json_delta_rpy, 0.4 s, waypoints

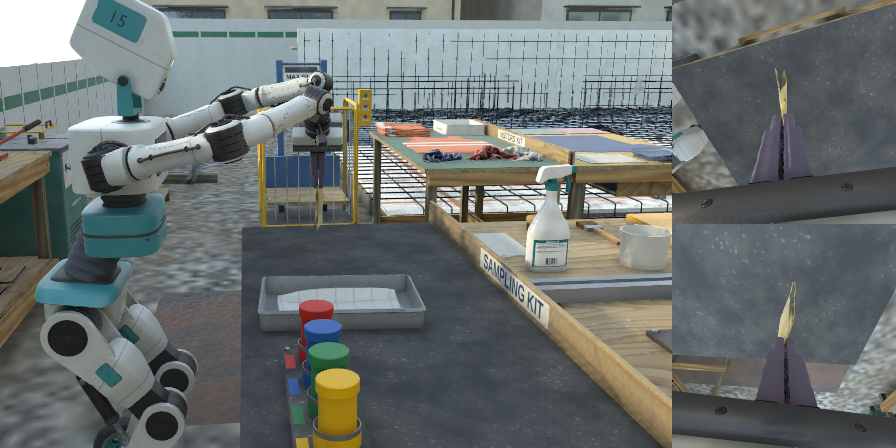R 563 -11 189, 4 45 -89, -100 9 0, 2. L 581 186 193, -3 -21 -98, 100 -8 -1, 2. Base. Camera 437 -1939 558, 9 97 -24, 100 -9 0

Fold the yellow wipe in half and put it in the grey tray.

{"right": {"position": {"x": -1.3, "y": -2.0, "z": 1.0}, "rotation": {"roll": 0.1, "pitch": -0.1, "yaw": 0.0}, "grip": 0.00}, "left": {"position": {"x": 0.0, "y": -1.5, "z": 0.7}, "rotation": {"roll": 0.2, "pitch": -0.1, "yaw": 0.0}, "grip": 0.00}, "base": {"forward": 6.4, "left": -0.1, "turn_left": -8.0}}
